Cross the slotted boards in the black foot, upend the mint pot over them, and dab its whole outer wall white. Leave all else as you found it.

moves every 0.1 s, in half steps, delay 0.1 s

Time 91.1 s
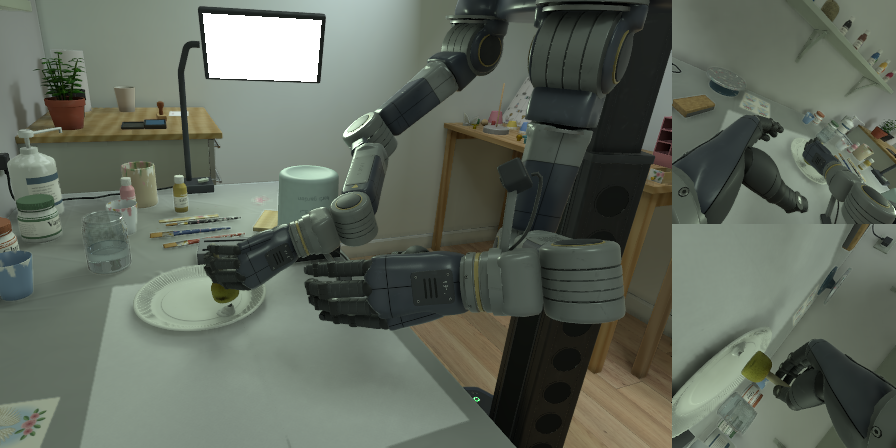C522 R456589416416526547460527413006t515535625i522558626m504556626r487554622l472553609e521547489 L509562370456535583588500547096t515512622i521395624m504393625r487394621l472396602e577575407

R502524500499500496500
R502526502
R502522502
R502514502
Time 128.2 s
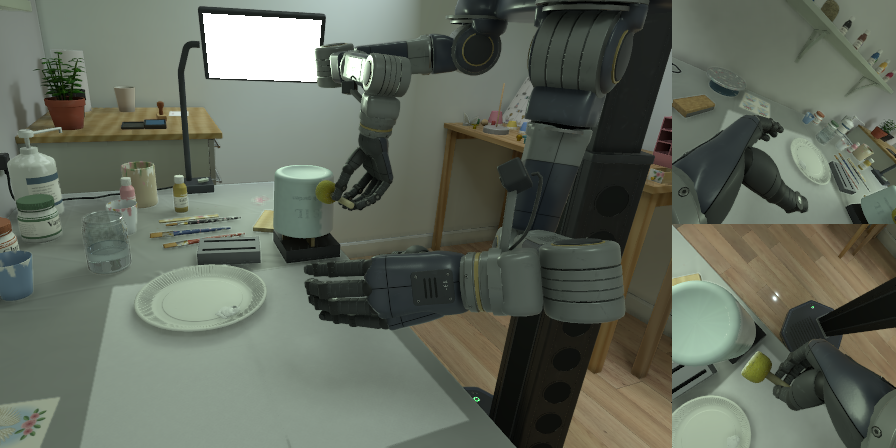C522 R507569455440577478561561550006t515535625i522558625m503556626r488555622l472553609e501512521 L509562370456535583588500547096t515512622i521395624m504393625r487394621l472396602e577575407

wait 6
Rt503519493m501495497r500498499
hold
hold
hold
hold
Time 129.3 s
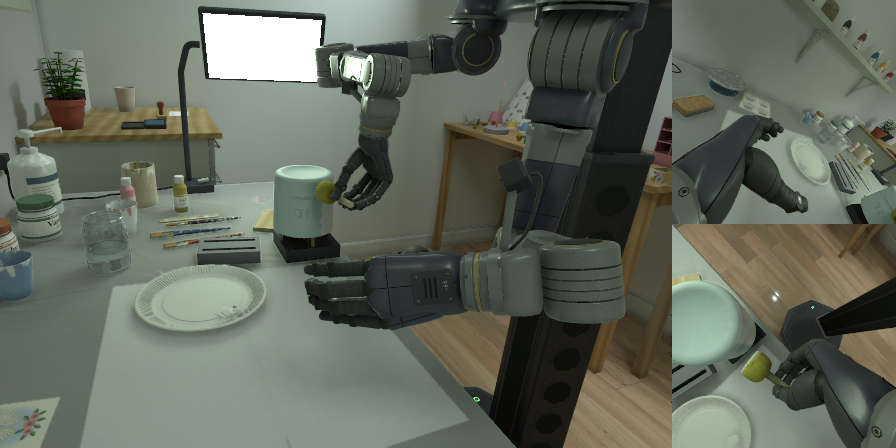C522 R507569455440577478561561550006t516535625i522558625m504556625r487554621l472553609e501512521 L509562370456535583588500547096t515512622i521395624m504393625r487394621l472396602e577575407

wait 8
R493500521500504500500
R483500539498506500500
R481500541e508494545
R486498530t501519493i498487495m501496498r500499500e506492531
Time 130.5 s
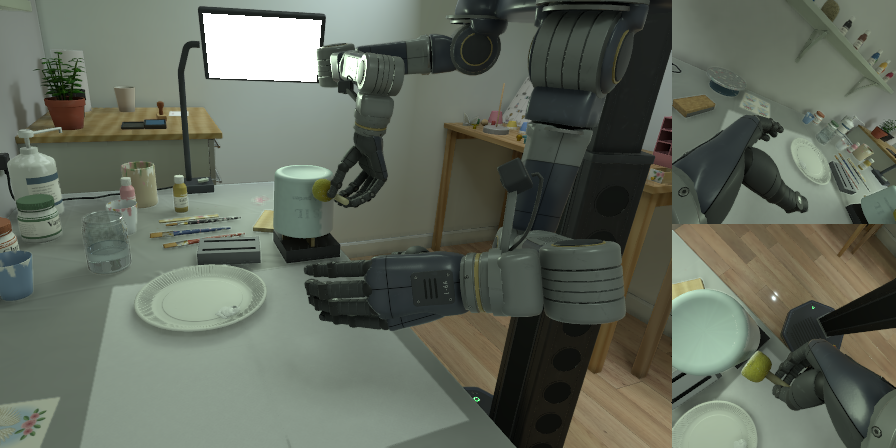C522 R503569461440577479562562548006t516535625i522558625m504556625r487554621l472553609e502512528 L509562370456535583588500547096t515512622i521395624m504393625r487394621l472396602e577575407

R499498508e501496508
R509504489
R508526487
R504544498
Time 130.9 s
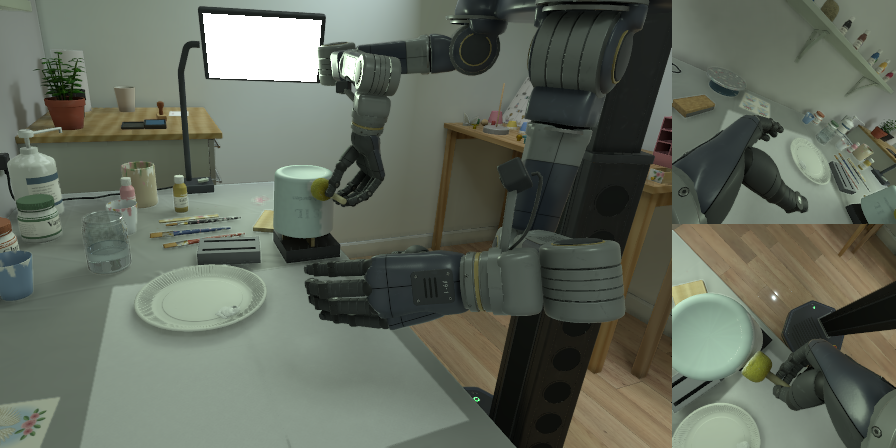C522 R504571460440577479562562548006t515536625i520558625m505556625r487555622l472553609e502513527 L509562370456535583588500547096t515512622i521395624m504393625r487394621l472396602e577575407

R497532510
R494508519
R501498506
R509502489
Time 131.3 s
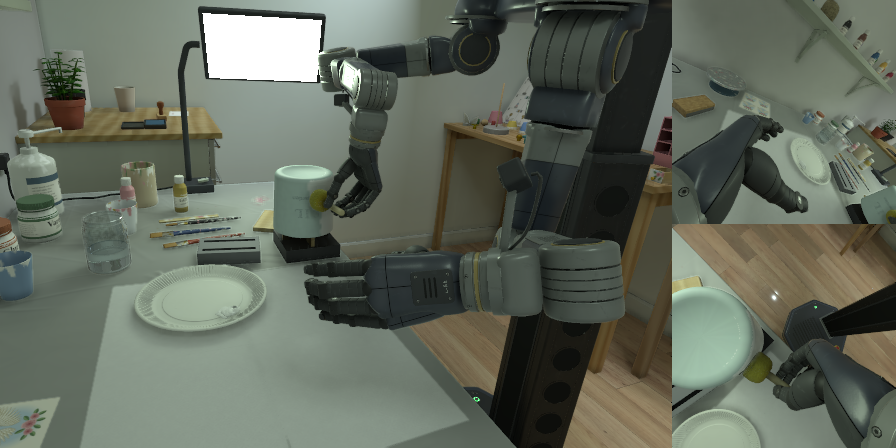C522 R503575462440577479562562548006t515536625i520558625m505556625r487555622l472553609e503515529 L509562370456535583588500547096t515512622i521395624m504393625r487394621l472396602e577575407

R508526487
R503544496
R497532510
R492508519
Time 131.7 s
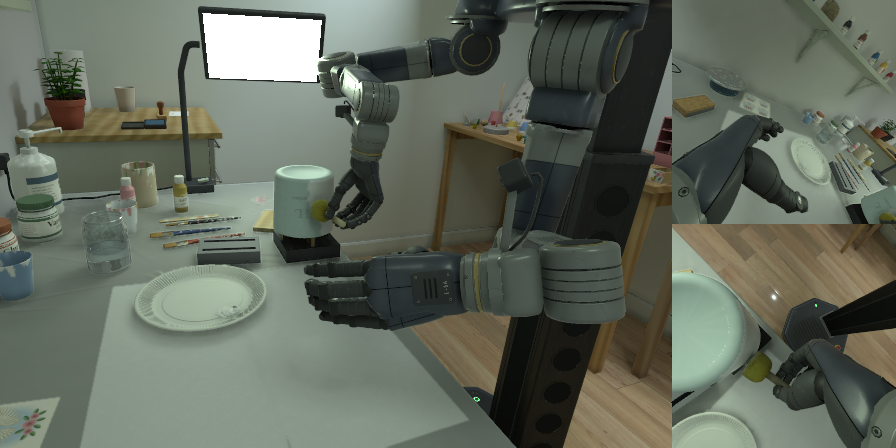C522 R503582461439577479562562548006t515536625i520558625m505556625r487555622l472553609e504518528 L509562370456535583588500547096t515512622i521395624m504393625r487394621l472396602e577575407

R501498506
R509502491
R508524487e498508484
R503544496e503518492
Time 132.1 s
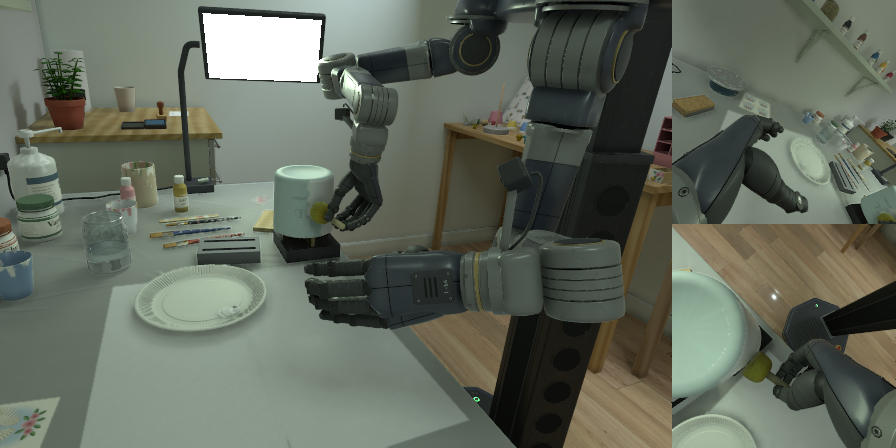C522 R504583460440577479562562548006t515536625i520558625m505556625r487555622l472553609e504518528 L509562370456535583588500547096t515512622i521395624m504393625r487394621l472396602e577575407

R497532510e505512507
R493508521e505500522
R501498506e501498506
R511504489e498506486
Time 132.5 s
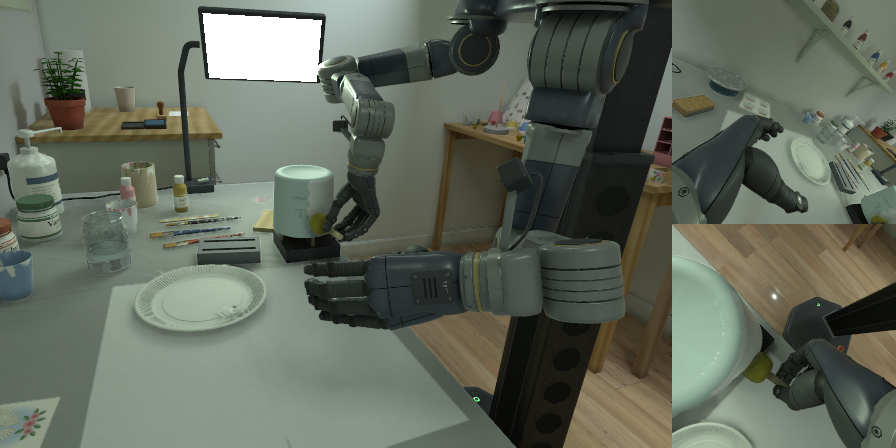C522 R503588462440577479562562548006t515536625i520558625m505556625r487555622l472553609e504520529 L509562370456535583588500547096t515512622i521395624m504393625r487394621l472396602e577575407

R508526487e500514484
R503544496
R496532513
R492508519
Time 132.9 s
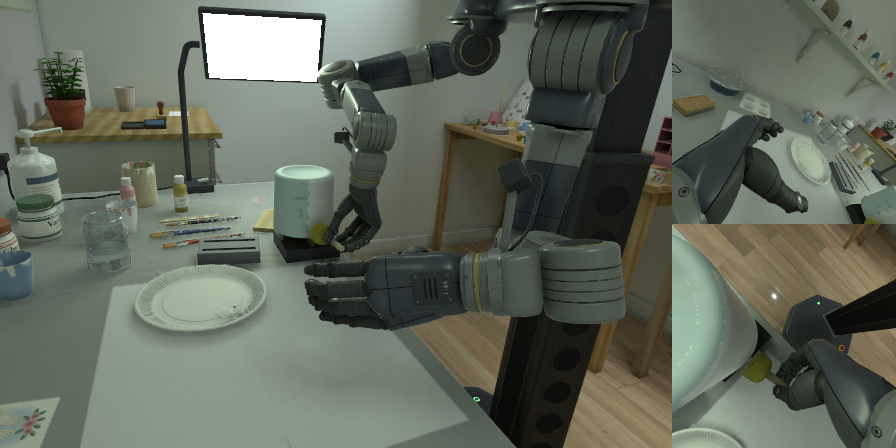C522 R504594460440577479562562548006t515536625i520558625m505556625r487555622l472553609e505523526 L509562370456535583588500547096t515512622i521395624m504393625r487394621l472396602e577575407

R504496498
R518496469498502500500
R516494450489516506500
R503492443479530513500
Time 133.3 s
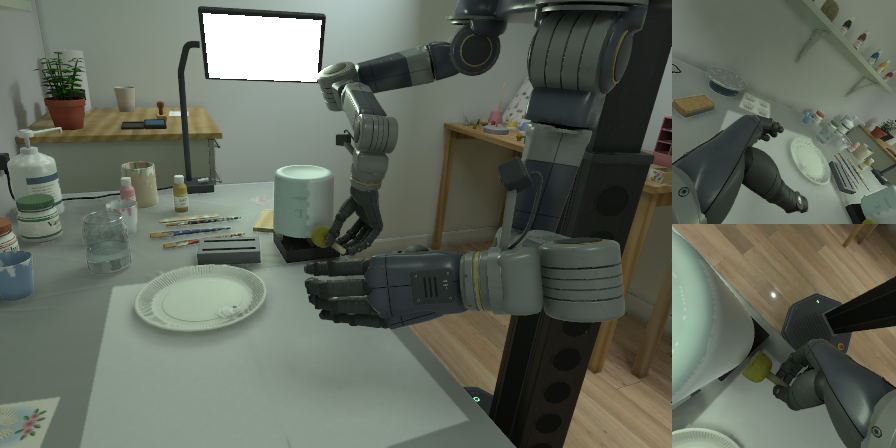C522 R505594457439576479563563546006t515536625i520558625m505556625r487555622l472553609e505524525 L509562370456535583588500547096t515512622i521395624m504393625r487394621l472396602e577575407

R493488442472538518500
R484486442468542520500m499496499r500497499
R476486443466542521500
R473488445467540522500
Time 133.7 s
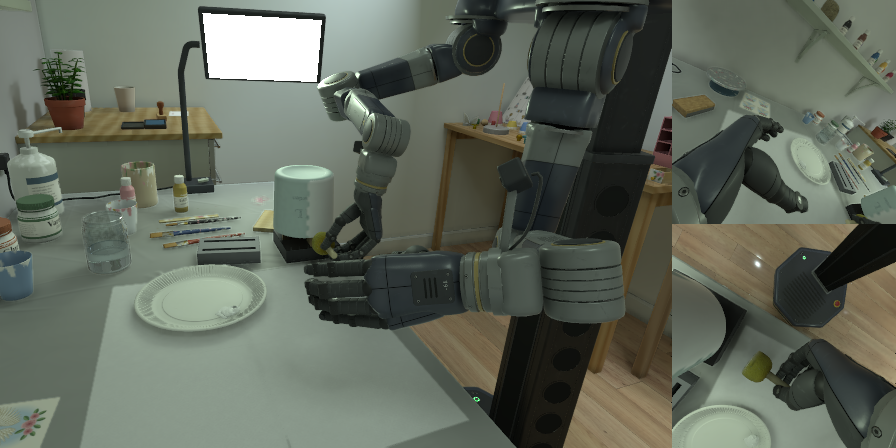C522 R502591444424563485562577512006t515536625i520558625m504556626r487554621l472553609e506529518 L509562370456535583588500547096t515512622i521395624m504393625r487394621l472396602e577575407

R471490447467540522500
R467488448465540523500e506516471
R463490450464540521500
R460492453464538521500
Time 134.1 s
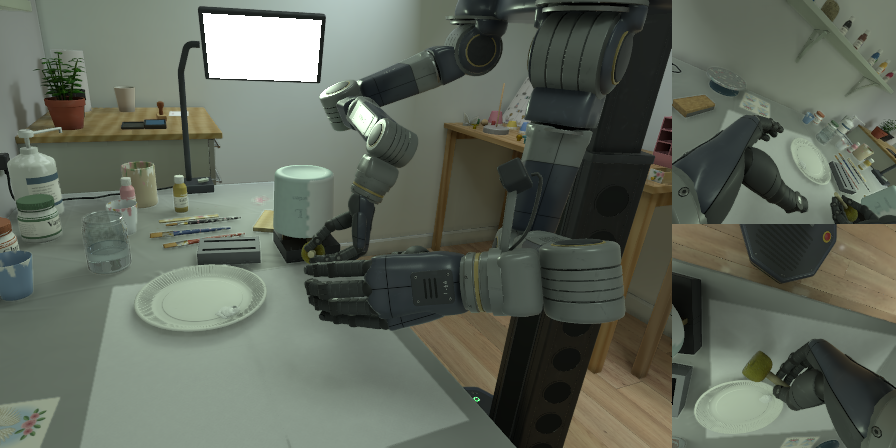C522 R493588431411546498544584469006t515536625i520558625m503556626r487554621l472553609e508534510 L509562370456535583588500547096t515512622i521395624m504393625r487394621l472396602e577576407

R456494457465538523500
R452494460463536523500
R451496464461536523500
R447496469461536523500
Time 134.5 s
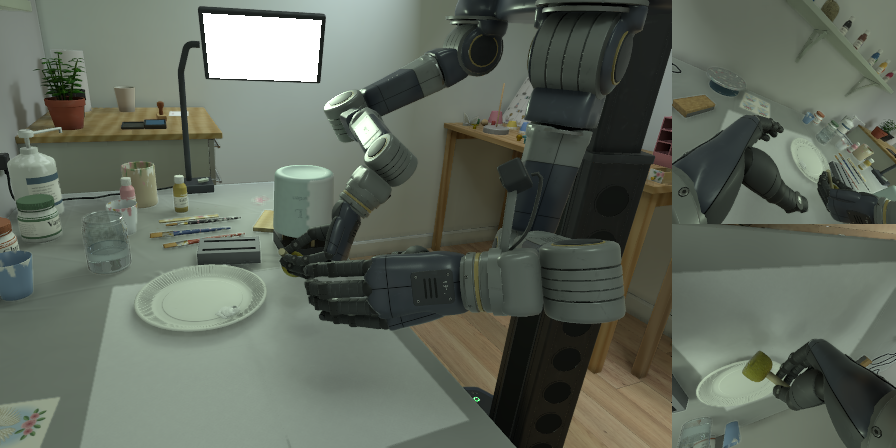C522 R483587423407534512521578442006t515536625i520558625m503556626r487554621l472553609e510538505 L509562370456535583588500547096t515512622i521395624m504393625r487394621l472396602e577576407

R446500473462536521500
R444500475460534521500
R443502479458534520500e516510468
R442504485458534520500e514506466
